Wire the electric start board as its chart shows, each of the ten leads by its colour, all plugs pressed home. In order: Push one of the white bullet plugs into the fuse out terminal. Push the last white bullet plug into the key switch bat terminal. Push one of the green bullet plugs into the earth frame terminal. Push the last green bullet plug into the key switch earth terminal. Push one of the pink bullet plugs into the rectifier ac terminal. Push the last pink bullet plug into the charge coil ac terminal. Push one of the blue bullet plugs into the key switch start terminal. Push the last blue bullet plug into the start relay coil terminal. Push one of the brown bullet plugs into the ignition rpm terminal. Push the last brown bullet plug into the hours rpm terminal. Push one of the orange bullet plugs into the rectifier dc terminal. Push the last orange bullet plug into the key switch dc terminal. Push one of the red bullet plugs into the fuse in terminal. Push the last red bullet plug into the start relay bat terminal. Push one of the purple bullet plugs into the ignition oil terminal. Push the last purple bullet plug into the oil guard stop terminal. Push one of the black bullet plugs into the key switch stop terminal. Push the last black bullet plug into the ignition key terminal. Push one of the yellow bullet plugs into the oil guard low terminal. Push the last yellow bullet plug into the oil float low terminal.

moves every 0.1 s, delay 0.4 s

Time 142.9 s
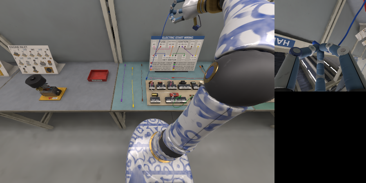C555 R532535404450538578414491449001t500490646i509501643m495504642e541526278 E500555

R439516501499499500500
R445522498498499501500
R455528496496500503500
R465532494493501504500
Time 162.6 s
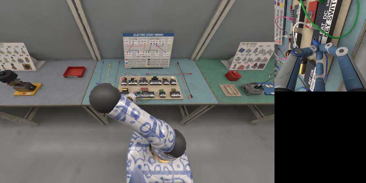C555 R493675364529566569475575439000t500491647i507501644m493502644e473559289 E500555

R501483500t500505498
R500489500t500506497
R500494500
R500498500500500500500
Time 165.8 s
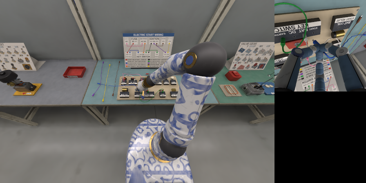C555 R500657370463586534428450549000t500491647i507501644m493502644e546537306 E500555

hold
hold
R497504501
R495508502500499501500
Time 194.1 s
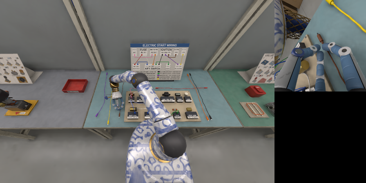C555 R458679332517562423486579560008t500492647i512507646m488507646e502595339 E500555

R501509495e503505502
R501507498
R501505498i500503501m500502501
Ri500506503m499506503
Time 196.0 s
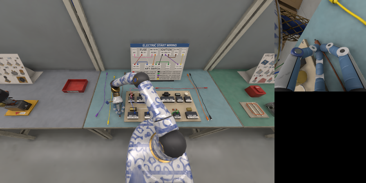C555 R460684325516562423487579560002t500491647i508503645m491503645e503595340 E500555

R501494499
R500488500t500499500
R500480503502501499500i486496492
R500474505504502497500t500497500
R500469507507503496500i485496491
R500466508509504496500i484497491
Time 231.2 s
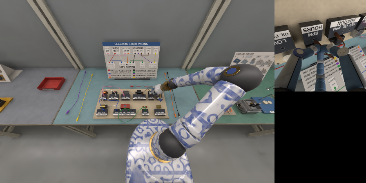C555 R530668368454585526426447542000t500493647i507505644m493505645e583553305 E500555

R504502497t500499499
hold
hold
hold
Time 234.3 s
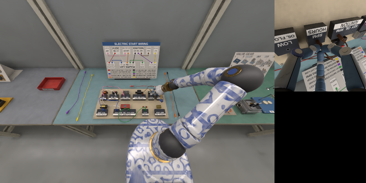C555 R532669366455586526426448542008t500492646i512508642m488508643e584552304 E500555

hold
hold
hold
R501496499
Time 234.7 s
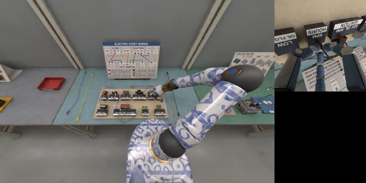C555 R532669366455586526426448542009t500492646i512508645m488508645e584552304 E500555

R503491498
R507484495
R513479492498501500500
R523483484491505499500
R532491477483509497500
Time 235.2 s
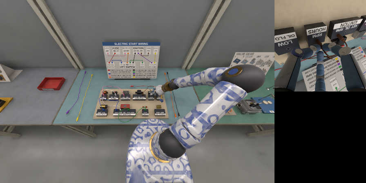C555 R533666365455586526425448542008t500492646i512507646m488507646e584551302 E500555

R534499476475513494500
R532504477470516491500
R529505480468518489500
R528506480468519486500
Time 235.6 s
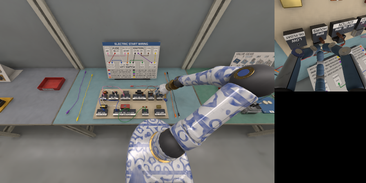C555 R542661359459589518428456553008t500492646i512507646m488507646e580544295 E500555

R526506481469519484500
R526506481470519482500e488516531
R527507481471518479500
R529508479472517478500
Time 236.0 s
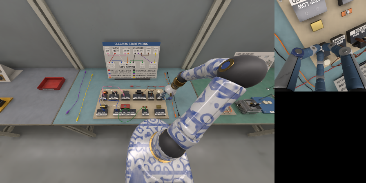C555 R555663349473595486442496581008t500492646i512507646m488507646e569543303 E500555

R530510478474516477500
R531514477476514477500
R524521482483509483500
R515526488491504490500
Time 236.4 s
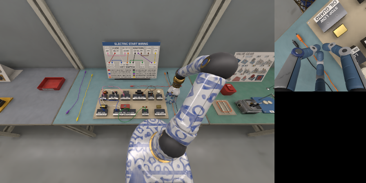C555 R569665338492585448475549584008t500492646i512507646m488507646e565550316 E500555

R508521494496501495500
R503513498
R500506499500500499500
hold
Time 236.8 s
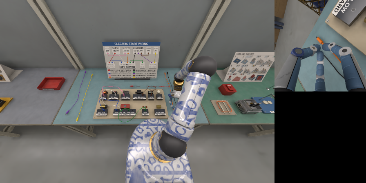C555 R578673331500574432496567574008t500492646i512507646m488507646e564561327 E500555

R500500500
hold
hold
hold
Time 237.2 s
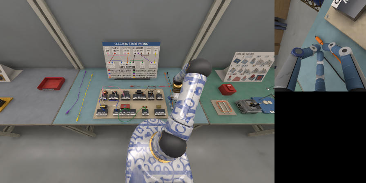C555 R578676331502573432498568573008t500492646i512507646m488507646e565564329 E500555

R500501498
R501503496
R502506492
R503509489500501500500
R503511488
R502512489501501500500
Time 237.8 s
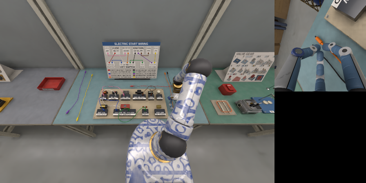C555 R579677330502573432498568573008t500492646i512507646m488507646e565564328 E500555

R501512492
R501510495
R500507498
R500504499i500501501
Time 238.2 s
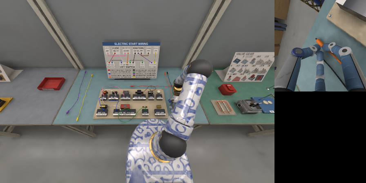C555 R580681326501573432499568573008t500492646i512507646m488507646e566565329 E500555

Ri500502503m500503502
Rt500502500i500504503m500505502
Rt500503500i501506503m500508503
Rt500505500i502509503m499510503
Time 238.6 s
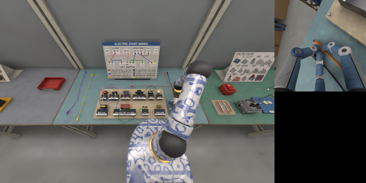C555 R580684325501573432499568573007t500491647i512505645m488505646e567567329 E500555

Rt500505499i503511503m499512503
R500505498500500500500
Rt500499499i491495496m509495496
Rt500498498i484491490m516491490
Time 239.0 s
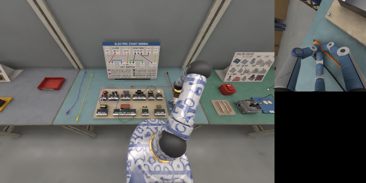C555 R580684325501573432499568573006t500492648i511505647m489506647e567567329 E500555

Rt500498496
Rt500501496i487495492m512495493
Rt500506496m511498494
Rt500511498i488498494m510499495
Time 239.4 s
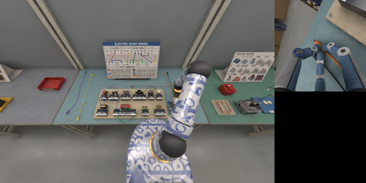C555 R580684325501573432499568573003t500490647i510503646m492503646e567567329 E500555

Rt500510501
hold
Rt500505500i487495493m511496494
Rt500507497i487494492m511495493
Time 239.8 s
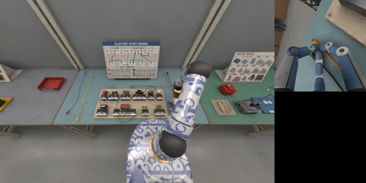C555 R580684324501573432499568573003t500488646i509501645m492501644e567567330 E500555

Rt500509494i487494491m511494492
Rt500511492i487494491m512494492
Rt500513490
Rt500516489
R500501498
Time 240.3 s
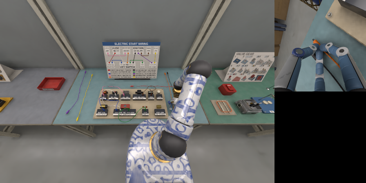C555 R580684325501573432499568573002t500489647i508501644m493501644e567567330 E500555

R500498498
R500493499
R500488500t500500502
R500482502501500499500
R500477504501499498500
R500471507502499498500t500502500
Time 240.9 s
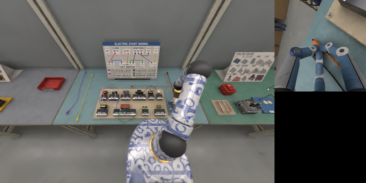C555 R580684324501573432499568573000t500492644i508501644m493502644e567566329 E500555

R499467509504498497500t500504499i487494491
R499462509505497495500t500506499
R499458509505497495500t500508497
R500453512506497494500t500509496i486493490
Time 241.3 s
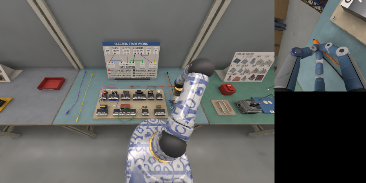C555 R580675325503574433500567574000t500490647i508501644m493501644e564559325 E500555

R500449514507496493500t500509495
R500445516508495491500
R500443518509494489500
R500441519510494488500t500501499
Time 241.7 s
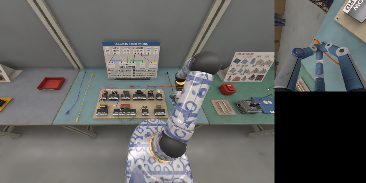C555 R580658330511579440501560580000t500491648i508501644m493501644e556545315 E500555

R500442519511494488500
R500443521511493487500t500502498
R501443522512492486500t500505497
R501443522512492485500t500507496
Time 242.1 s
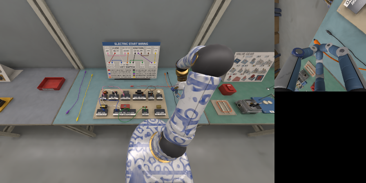C555 R580632338529584455502547588000t500491647i508501644m493501644e547534300 E500555

R502443522512493485500t500509496
R502444522511493485500
R502444522511492484500t500503500
R502443521511493484500t500504500
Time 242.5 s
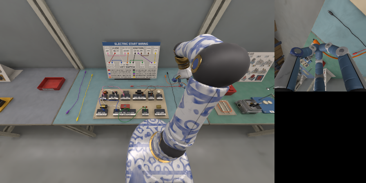C555 R581610347546584472500532595001t500490647i508500644m493500644e540528287 E500555

R502443520511493484500t500506499
R503444519511493485500t500508498
R503444518510494485500t500509496
R503446518509494486500t500510494
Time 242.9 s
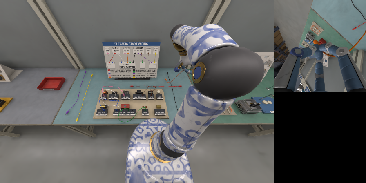C555 R582582357568573494494514599000t500490648i508500644m493500644e537526281 E500555

R503449517508495487500
R503455514507496488500t500501499
R503461512506496490500t500501498
R502467510505496492500t500502497
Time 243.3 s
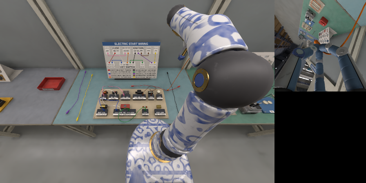C555 R584561365580560509487502599000t500491648i508501644m493501644e536525278 E500555

R502470508504497493500t500505496
R502474506503498494500t500508496
R502477505503498495500t500511497
R501483504502499496500
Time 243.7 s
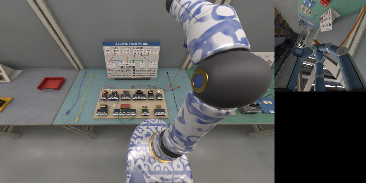C555 R585542370587546519481495598001t500489647i508500644m493500644e535526278 E500555

R501489503
Rt500502499
R501498501t500502498
Rt500503497
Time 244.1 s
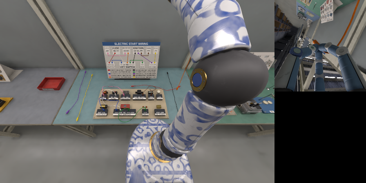C555 R586531373589539524478492597000t500490647i508500644m493500644e535526279 E500555

R500500500t500506496
Rt500508495
Rt500511495
hold
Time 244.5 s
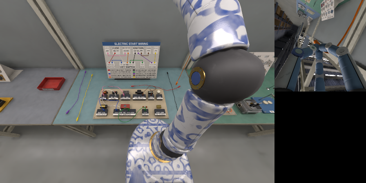C555 R586529374590538524478492597001t500490647i508500644m493500644e535526280 E500555

hold
hold
hold
B500502500
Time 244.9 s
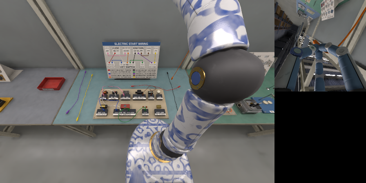C555 R586530374590538524478492597000t500490646i508500644m493500644e535526280 E500555

B500507500
B501512500
B501517500
B501522500
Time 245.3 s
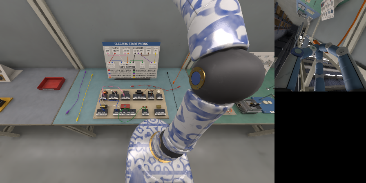C555 R586530374590538524478492597000t500491647i508500644m493501644e535526280 E500555

B501526500
B502530500
B502535500
B502539500
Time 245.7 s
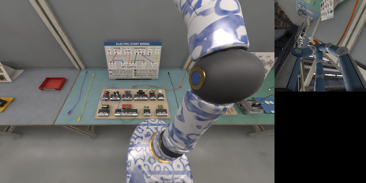C555 R586530374590538524478492597000t500491647i508500644m493501644e534526280 E500555

B502543500
B503545500
B503548499
B503550500
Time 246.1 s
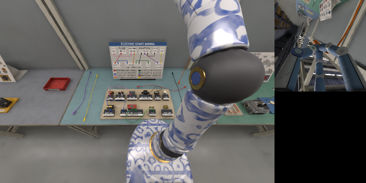C555 R586530374590538524478492597000t500491647i508500644m493501644e533526280 E500555

B503553500
B503555500
B503557500
B503557500
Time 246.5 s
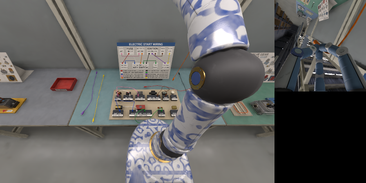C555 R586530374590538524478492597000t500491647i508500644m493501644e535526280 E500555

B503557500
B503557500
B503557500
B503556499
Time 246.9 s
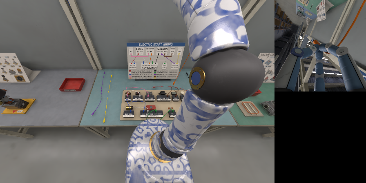C555 R586530374590538524478492597000t500491647i508500644m493501644e532526280 E500555

B503555499
B503553500
B503552500
B503550500
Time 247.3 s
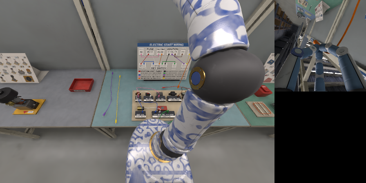C555 R586530374590538524478492597000t500491647i508500644m493501644e533526280 E500555

B502547500
B502543500
B502539500
B502537500
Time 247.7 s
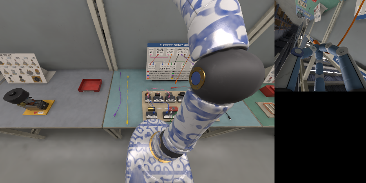C555 R586530374590538524478492597000t500491647i508500644m493501644e533526280 E500555

B502532500
B502528500
B501523500
B501519500
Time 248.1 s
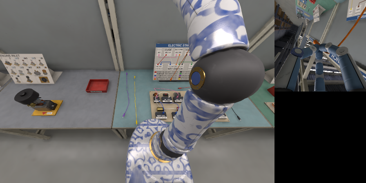C555 R586530374590538524478492597000t500491647i508500644m493501644e534526280 E500555

B501514500
B500509500
B500504500
hold
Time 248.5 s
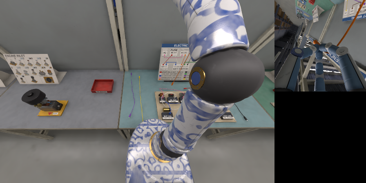C555 R586530374590538524478492597000t500491647i508500644m493501644e535526280 E500555

hold
hold
hold
hold
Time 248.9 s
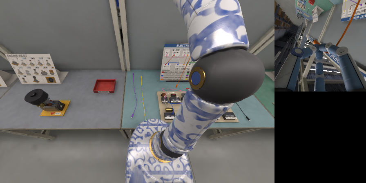C555 R586530374590538524478492597000t500491647i508500644m493501644e536526280 E500555

hold
hold
hold
hold
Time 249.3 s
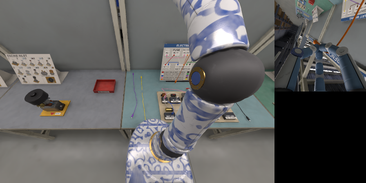C555 R586530374590538524478492597000t500491647i508500644m493501644e535526280 E500555

hold
hold
hold
hold
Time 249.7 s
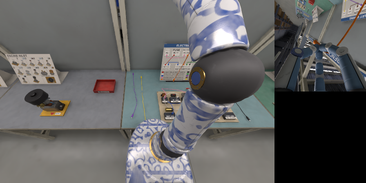C555 R586530374590538524478492597000t500491647i508500644m493501644e535526280 E500555

hold
hold
hold
R497500502
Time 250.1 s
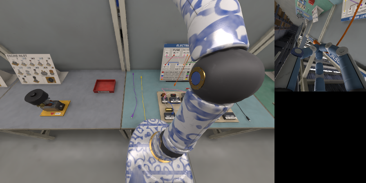C555 R586530374590538524478492597000t500491647i508500644m493501644e535526280 E500555

R494501505499499501500
R488502510498496503500
R484503513497493504500
R480502515497490505500
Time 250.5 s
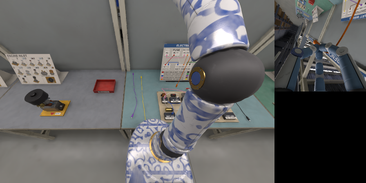C555 R586530374590538524478492597000t500491647i508500644m493501644e535526280 E500555

R478502516496487506500t500502500
R477503518496485505500t500503500
R475504521497484505500t500505499
R469505525497480506500t500507497
